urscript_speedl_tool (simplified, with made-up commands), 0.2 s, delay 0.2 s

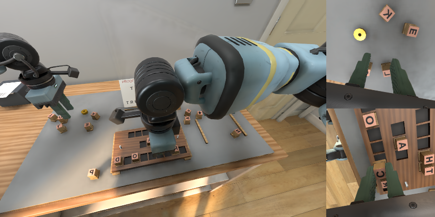R -9 320 151, 0 100 0, -20 0 98, 17. L -346 321 285, 0 100 -1, 28 -1 -96, 34. Base. Head 0 47. Camera 1222, 0 73 68, 100 0 0

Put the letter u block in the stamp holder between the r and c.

right: speedl(in_tool([0.000, 0.000, 0.000, 0.00, 0.00, 0.00]), a=5)
right: rq_move(254)
left: speedl(in_tool([-0.050, -0.023, 0.039, 0.00, 0.01, -0.02]), a=5)
left: rq_move(175)
set_base([0.000, 0.000, 0.00])
set_head([0.00, 0.00])
